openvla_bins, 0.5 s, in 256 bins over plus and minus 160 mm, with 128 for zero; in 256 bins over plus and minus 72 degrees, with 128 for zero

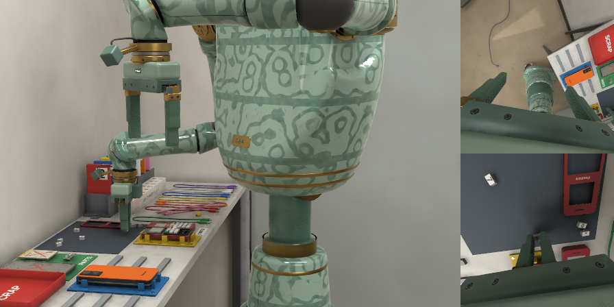R -284 193 1769, -1 99 16, 9 -16 98, 12. L -130 -31 1091, 0 99 16, -61 -12 78, 110. Base. Camera 503, 0 -99 -16

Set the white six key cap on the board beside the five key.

205 107 105 128 133 128 21 128 128 128 128 128 128 255 128 128 128
